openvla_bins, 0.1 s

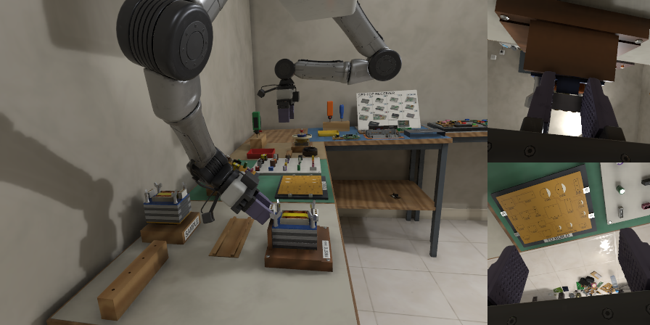R 162 -170 1118, 6 97 25, 30 -26 92, 94. L 50 115 687, 77 64 1, 21 -27 94, 29. Base. Camera 379, -7 -97 -25

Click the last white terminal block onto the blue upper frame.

128 128 128 128 128 128 255 128 128 128 130 130 119 0 128 128 128
